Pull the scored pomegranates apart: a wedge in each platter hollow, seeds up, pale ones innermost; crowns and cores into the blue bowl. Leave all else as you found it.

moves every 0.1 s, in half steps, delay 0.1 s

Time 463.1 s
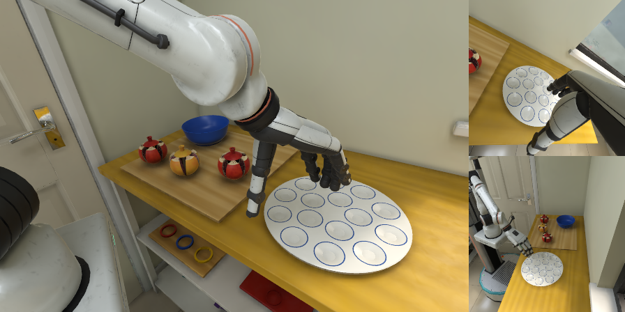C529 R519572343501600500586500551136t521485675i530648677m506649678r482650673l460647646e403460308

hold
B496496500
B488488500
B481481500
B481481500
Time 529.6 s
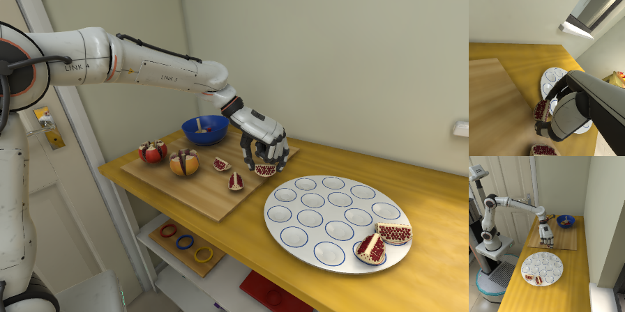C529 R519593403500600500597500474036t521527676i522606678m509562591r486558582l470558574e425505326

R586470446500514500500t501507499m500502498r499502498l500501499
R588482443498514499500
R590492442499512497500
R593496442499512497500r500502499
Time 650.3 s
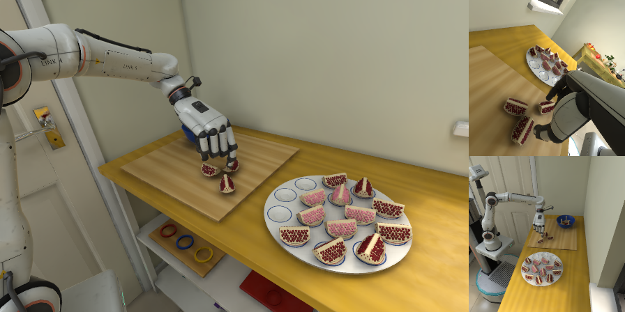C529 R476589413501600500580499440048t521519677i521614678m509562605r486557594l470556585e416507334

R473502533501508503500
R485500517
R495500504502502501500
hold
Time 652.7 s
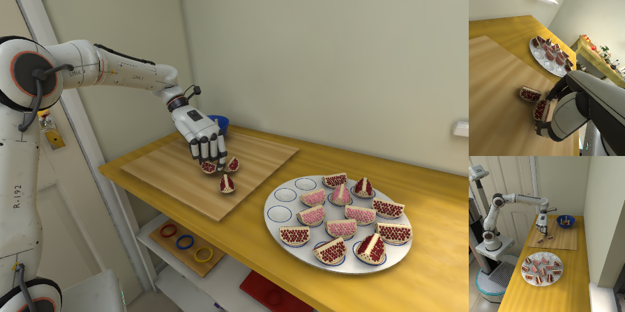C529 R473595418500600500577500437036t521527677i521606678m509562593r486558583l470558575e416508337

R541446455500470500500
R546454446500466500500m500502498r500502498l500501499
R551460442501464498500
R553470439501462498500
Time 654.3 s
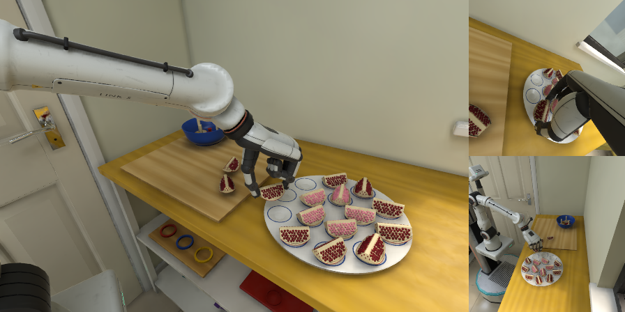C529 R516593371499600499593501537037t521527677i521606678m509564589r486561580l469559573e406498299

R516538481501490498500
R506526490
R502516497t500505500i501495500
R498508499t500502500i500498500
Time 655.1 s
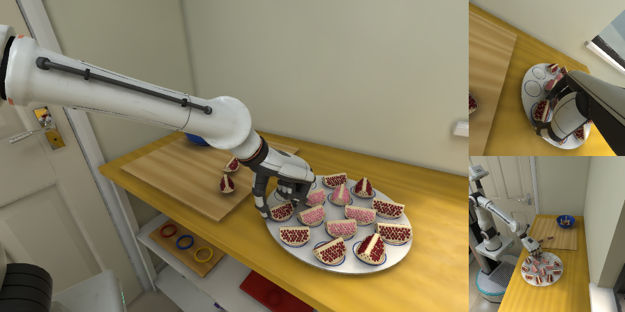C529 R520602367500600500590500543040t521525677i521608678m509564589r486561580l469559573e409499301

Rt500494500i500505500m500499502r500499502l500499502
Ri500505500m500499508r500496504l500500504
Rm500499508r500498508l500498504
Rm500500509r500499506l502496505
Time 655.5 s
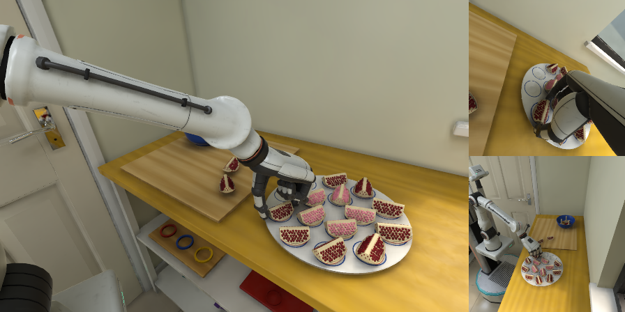C529 R520602367500600500590500543046t521520677i521612678m509563593r486559582l469559575e409499301

R498496499m500499508r500500504l501497505
R498486499r500500503l501500503
R498472503500498500500m500500503r500500503l500500503
R494458510500494500500m500500502r500500503
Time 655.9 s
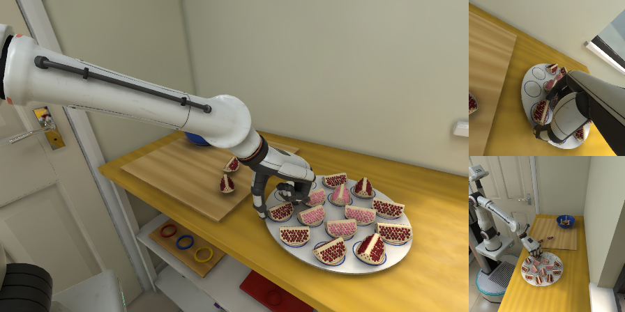C529 R519600367500600500590500543048t521519677i521614678m509561604r486558589l470556581e408499300

R487454522500490500500r500500503l500500503
R475454541500484500500r500500503
R465464558502478501500l501500502
R456478574502472501500
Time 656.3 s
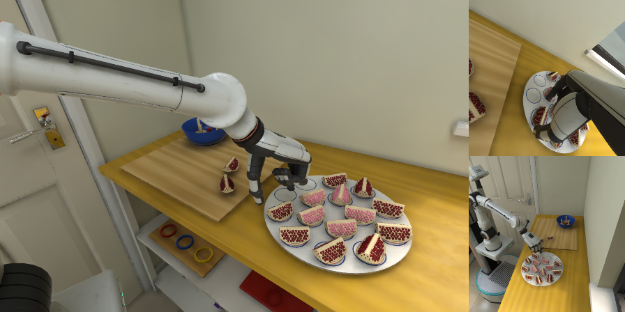C529 R516590374501600500586500552048t521519677i521614678m509561606r486558593l469556584e406498299

R451492582501468503500
R449498589502468501500
R449500589502468501500
R449500589502466501500
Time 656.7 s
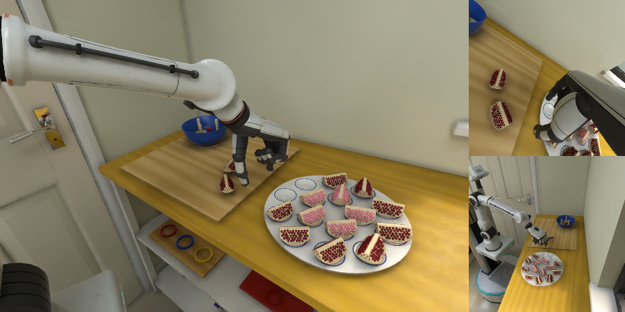C529 R505589393501600499571500570048t521519677i521614678m509561606r486558594l470555585e409499302

R449500589503466502500
R448500588503468502500
R451500582503470502500
R460500571503472502500
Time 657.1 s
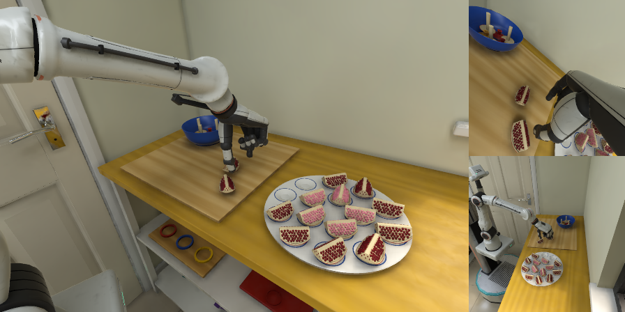C529 R494589412501600499552501586048t521519677i521614678m509561606r486558594l470555585e414499309

R467500555503478502500
R477500538503486502500
R487500522502492501500
hold
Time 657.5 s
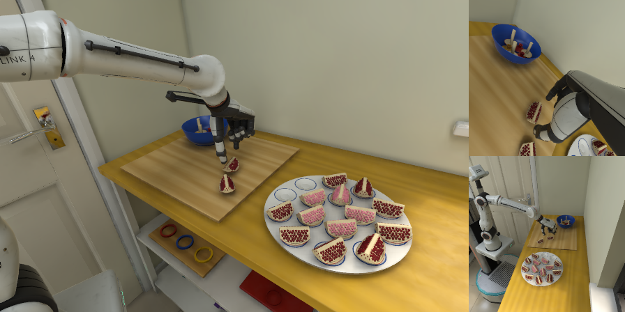C529 R488589423500600499539501592048t521519677i521614678m509561606r486558594l470555585e417500313

hold
hold
hold
R499510497
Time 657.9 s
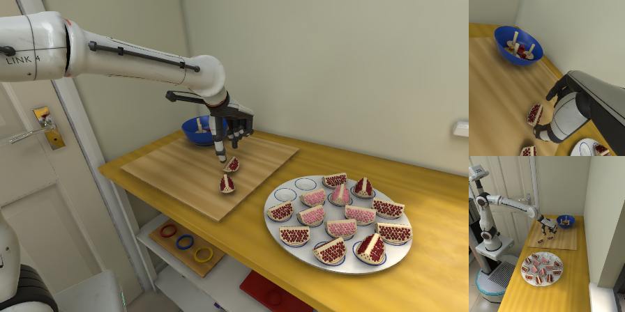C529 R488589424500600499538501592048t521519677i521614678m509561606r486558594l470555585e417500313

R499522497
R498538499
R500546500
R499540497
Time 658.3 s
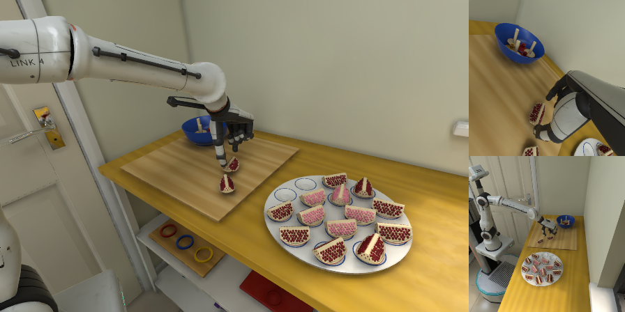C529 R488595424500600499538501592048t521519677i521614678m509561606r486558594l470555585e418501315

R499522497t500503500i500497500
R499510497t500509500i500492500
R501506498t500501500i500499500
Rt501505499i501495499m500500498r500500498l500501498
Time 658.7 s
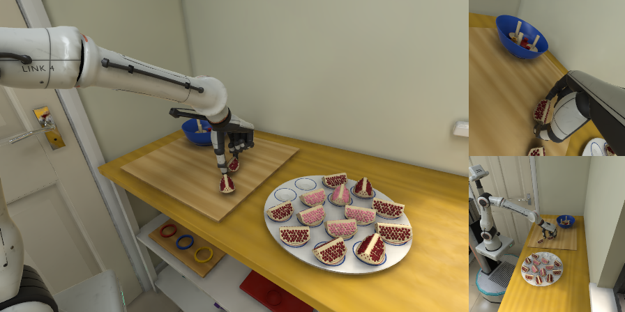C529 R488600424500600499538500592040t521524677i521609678m509561606r486558594l470555585e419501316

Rt500508499i501492499m500499495r500500496l501500496
Rr500500496l501501496
Rm500500495r500500496l501501496
Rt501507499i501493499m500500495r499500496l501501496
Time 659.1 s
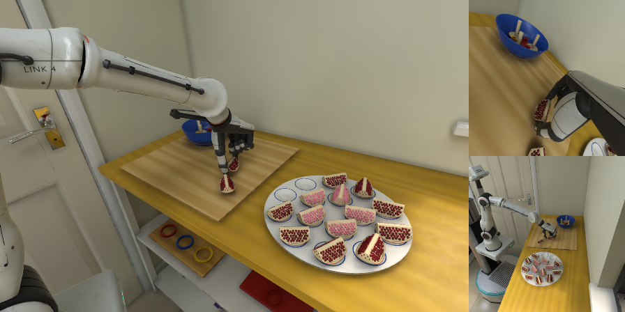C529 R488601424500600499538501592036t521526676i522607678m509561601r486558590l470556581e419501316

Rt501508499m500500495r499500496
R503494495m500500496r500501496l500501497
R512488491m500500496r500501496l500500497
R525478485502502501500m500500496r500501496l500501497
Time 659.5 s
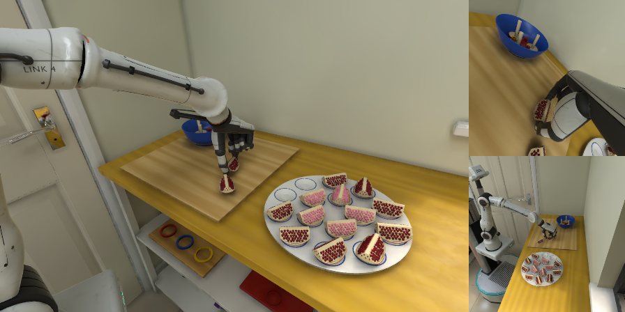C529 R488600424500600499538500592036t521527676i522606677m509561595r486558585l470557576e419501316

R541468478
R558462469500504500500m500501497r499501497l500501498
R574458462500506500500
R584464457500506500500m500502498r500502498l500501499
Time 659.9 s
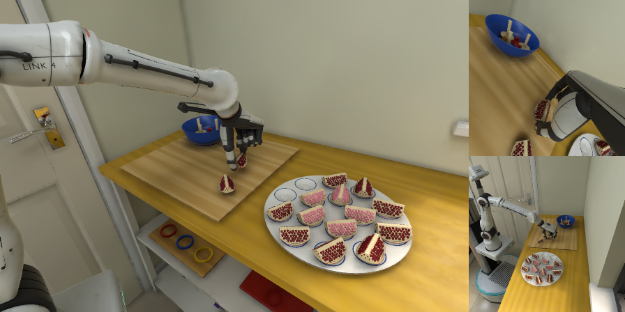C529 R499594419500600500541500591036t521527676i522606677m509562590r486559581l469558573e421501315

R588474455500504500500
R590486454498504499500
R592494452498506499500
R592502452501506498500
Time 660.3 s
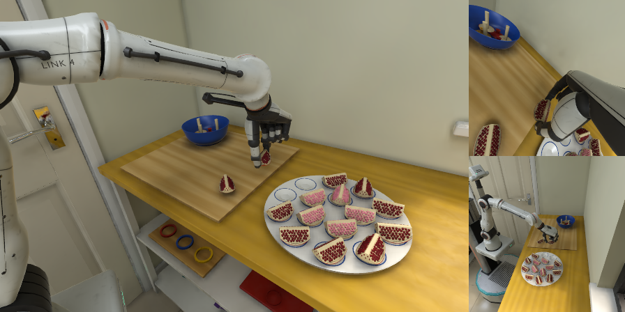C529 R518589409499600500544500590037t521527676i522606677m509563589r486560580l469559572e429504316

R590510454501506498500
R580522459500506500500
R567534466499504497500
R548540475499504497500
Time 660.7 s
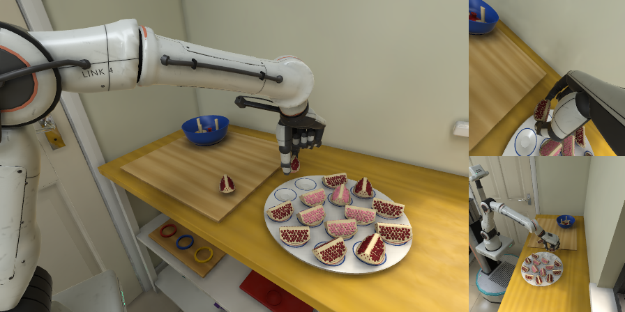C529 R537593400499600500547501588037t521527676i522606677m509563589r486560580l469559572e440508318

R528538484
R512530491
R503518495
R499506497t501503500i500497500
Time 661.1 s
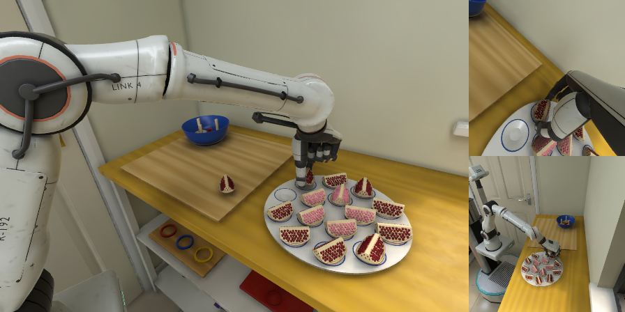C529 R543601397499600500548501588037t521527676i522606677m509563589r486560580l469559572e443510319

R498504499t500501500i500499500
Rt500499500i500501500
R498500499t500498500i500502500
Rt500498500i500502500
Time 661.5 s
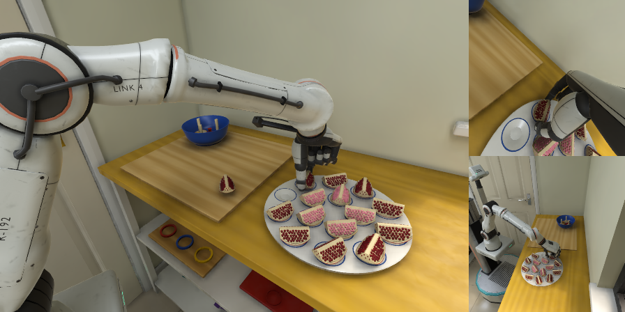C529 R543602397500600500548500587039t522525677i522608678m509563589r486560580l469559572e443510319

Rt500497500i500502500
Rt500495500i500505500m500499506r500500504l501498503
Rt500495500m500498510r500498505l501496505
Rm500499512r500496506l500499506
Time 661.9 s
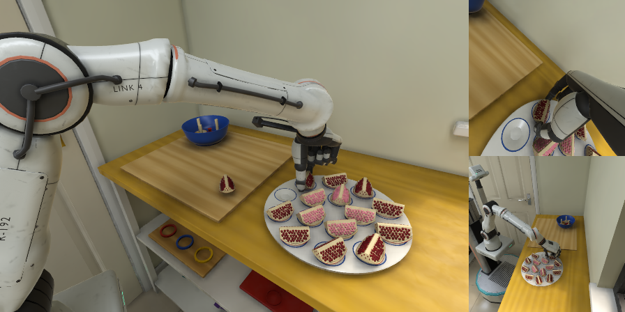C529 R543602397500600500548500587045t522521677i522612678m509562593r486560582l469558574e443510319

Rm500500509r500498508l500499504
R498488499m500501506
R497476498r499501505l501500502
R488460497500496500500r500500503l501500502
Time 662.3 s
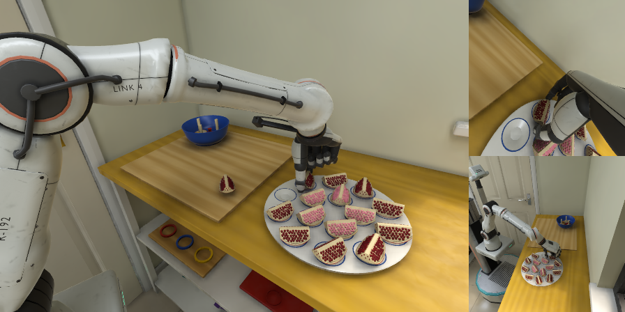C529 R543601397500600500548500587048t522519677i522613678m509562604r486557590l469556579e443510319

R475450499500492500500r500500503l501500502
R453450500500486500500l500500502
R431458498500478500500l500500503
R412474499500472500500
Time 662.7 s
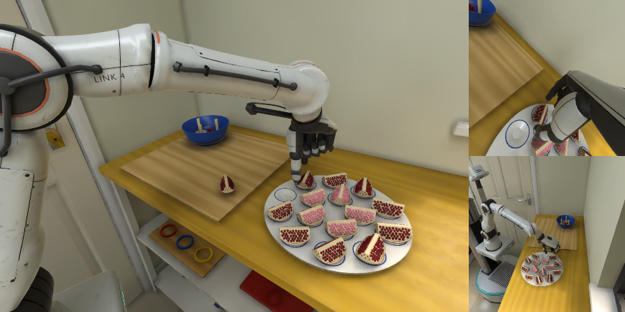C529 R535591397501600500541500591048t522519677i522613678m509562605r486557594l470556582e436506315

R399488498501468503500
R392498498501466503500m500500501
R390500497499464502500
R389500499499466502500
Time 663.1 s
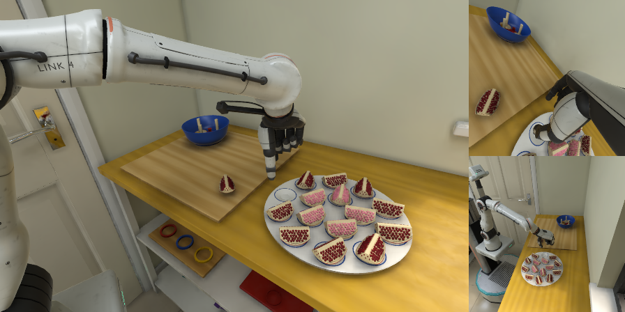C529 R514589397502600500518499598048t522519677i522613678m509562605r486557594l470556584e424501310

R392500498500466504500
R403498498500468504500
R419500498500474504500
R440500499500482504500
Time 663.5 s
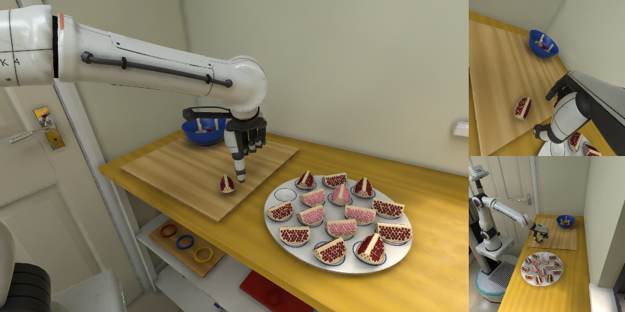C529 R492589397502600500494500600048t522519677i522613678m509562606r486557594l470556584e415499306

R462500498498488503500
R480500498499494502500
hold
hold
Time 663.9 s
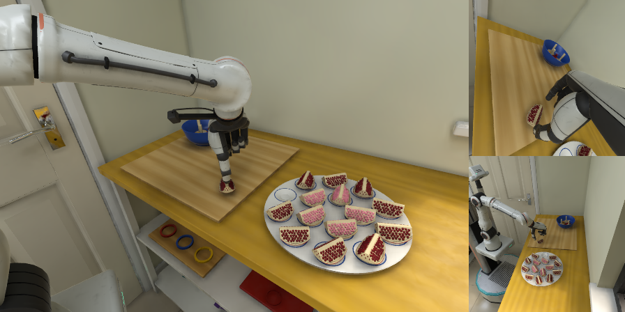C529 R485589397501600500487500599048t522519677i522613678m509562606r486557594l470556584e414499305

hold
R501510498
R499524497500502500500
R500540496500504500500
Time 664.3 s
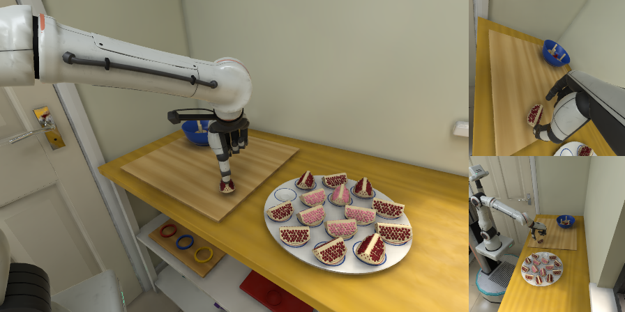C529 R485591397500600500487500599048t522519677i522613678m509562606r486557594l470556584e414499305

R500546496500504500500
R499538497
R498522499t500503500i500497500
R498512499t500509500i500492500
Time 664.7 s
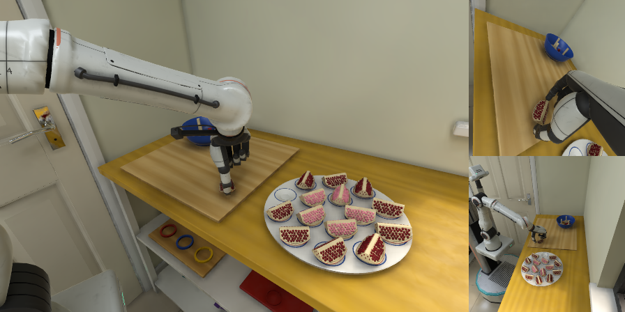C529 R485599396500600499489501599048t522519677i522613678m509562606r486557594l470556584e416499307

R499508497t500502500i500499500
Rt500504500i500497500m500500498r500500498l501500499
Rt500507499i500493499m500499495r500500496l501500496
Rr500500496
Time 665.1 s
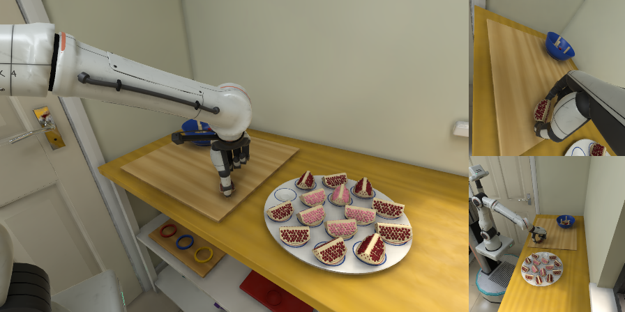C529 R485601396500600500489500599040t522524677i522609678m509562604r486557593l470556584e416500307

Rt500507499i500493499m500500495r500500496l501501496
R501496498i501493500m500500495r500500496l501501497
R509490496502498501500t500507500m500500496r500500496l501501497
R520482493502496501500i501493500m500500496r500501496l500501497
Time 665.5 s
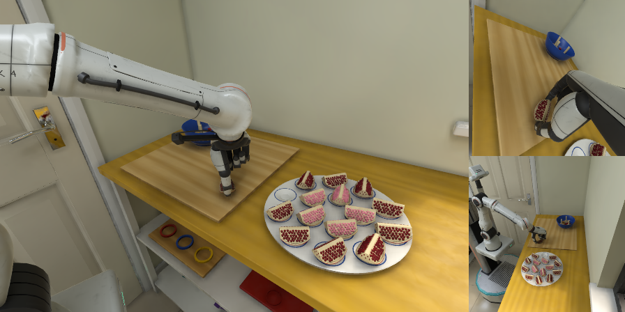C529 R485600396500600500489500599036t522527676i522606678m509562597r486557588l470557578e417500307

R537468489500492500500t500508499i500493499m500500496r500501496l500500497
R556458484500488500500m500500496r499501496l500501497
R577456481500486500500m500500496r499501496l500501497
R591464477499484502500
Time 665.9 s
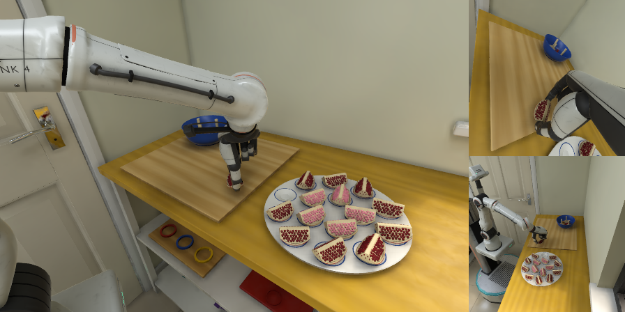C529 R495593394500600500482500598036t521527676i521606678m509562592r486558582l470558574e424501310

R599482475499484502500t501507499i501492499m500502498r500502498l500501498
R600502473500484500500
R589524476498484499500
R572538480498488499500m500501499r499502499
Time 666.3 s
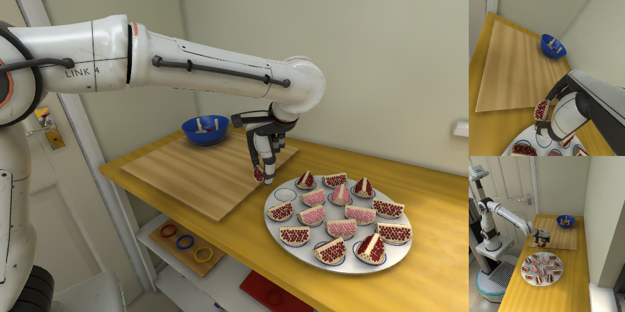C529 R516591389500600501470499595036t521527676i521606678m509564590r486560580l469559572e442508316

R549544488500492500500
R529540490501494498500
R512526496
R501514498t500505499i501494499
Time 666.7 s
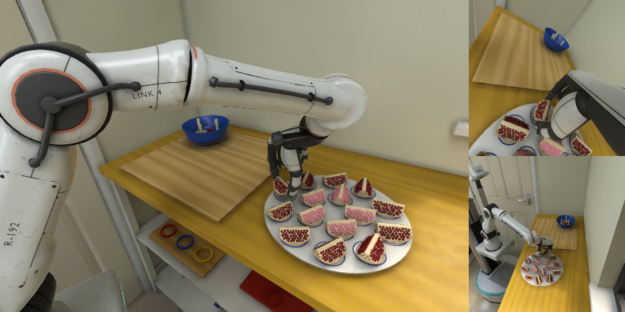C529 R526600386499600500464500593037t521527676i521606678m509564589r485561579l469559572e450513318

R498506499t500502500i500498500
R498504499t500499500i500501500
Rt500499500i500502500
Rt500499500i500502500
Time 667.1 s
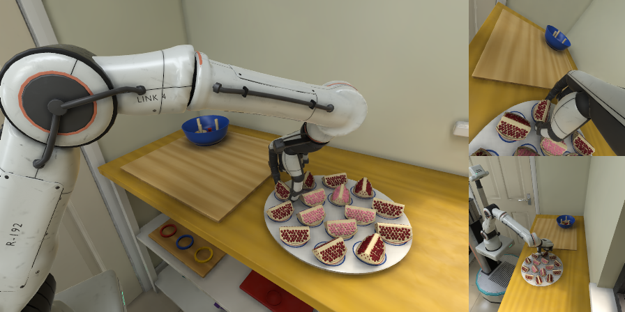C529 R526602386500600500464500593039t521526677i521608678m509564589r485561579l469559572e450513318

Rt500498500i500502500
Rt500494500i500505500m500499503r500499502l500499502
Rt500494500i500505500m500499508r500500505
Rm500499508r500499506l501497507
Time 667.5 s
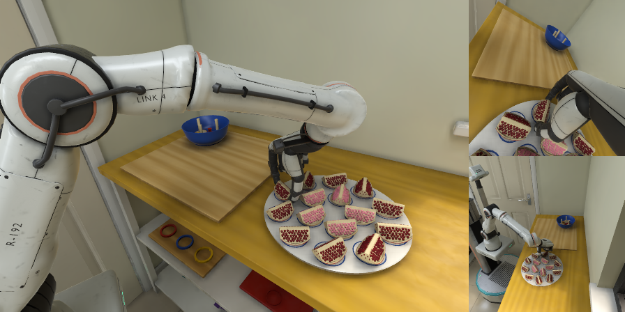C529 R526602386500600500464500593045t521521677i521612678m509564591r485560581l469559573e450513318

Rm500500509r501495506l501498504
R498494499m500499508r500496506l501498507
R498486499m500499506r500499507l501499506
R497472498m500499504l501499505
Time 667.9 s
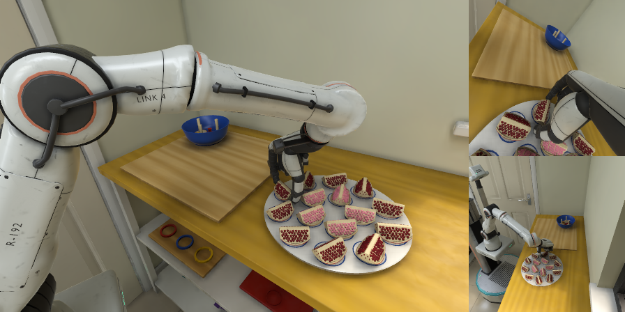C529 R526601386500600500464500593048t521519677i521614678m509562603r486556589l469556581e450513318

R493454500500502500500r500500503
R483442506500506500500t500496500i500504500r500500501l500500501
R465438512499512502500t500490500i500510500
R448440518500520500500t500488500i500512500
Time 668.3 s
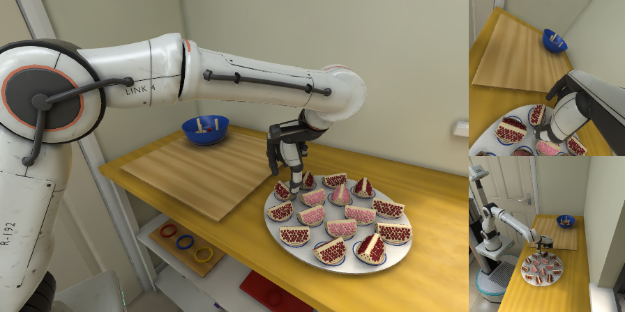C529 R523592387500600500467500594051t521516677i521616678m509562605r486557594l469555584e444510316

R432448524500526500500
R420456529500528500500l501500500
R414460530500530500500
R413460529500532500500
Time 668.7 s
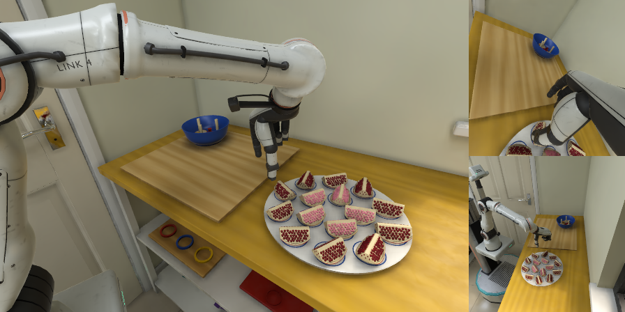C529 R508581393500600500486500599067t521506677i521627678m509562605r486557594l470555584e426502311

R413462529500532500500
R417464530501530498500
R429468525501526498500
R444474520502520501500
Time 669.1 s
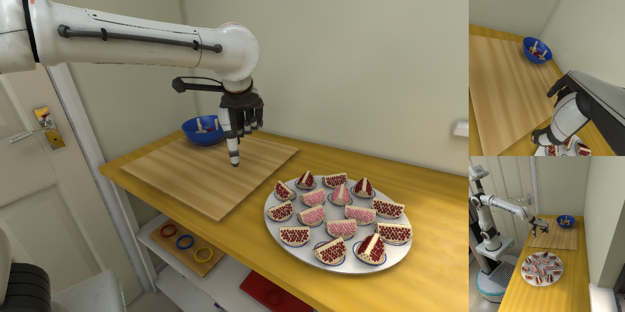C529 R492574399500600499508501600067t521506677i521627678m509562605r486557594l470555584e413499304

R462482512502514501500
R478490506502508501500
R490496501
hold
